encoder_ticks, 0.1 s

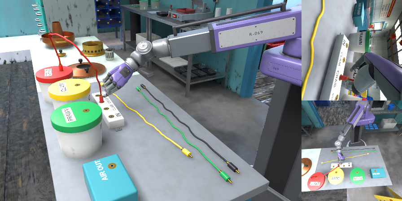R joints 45 77 135 53 -42 -129, 642 -457 81, 44 -55 -71, 78 62 0, 12, tips 15 26 122, 15 69 123, 7 36 86, -8 32 78, -18 32 70. Torso joints 697. Base. Camera 1045 359 521, -54 -70 -47, -80 61 0
2560,2920,135,2648,1571,581,12,15,26,122,15,69,123,7,36,86,-8,32,78,-18,32,70,697,0,0,2048

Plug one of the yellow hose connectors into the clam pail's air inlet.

2565,2921,92,2639,1595,603,12,15,26,122,15,70,123,7,36,86,-8,32,77,-18,32,71,697,0,0,2048
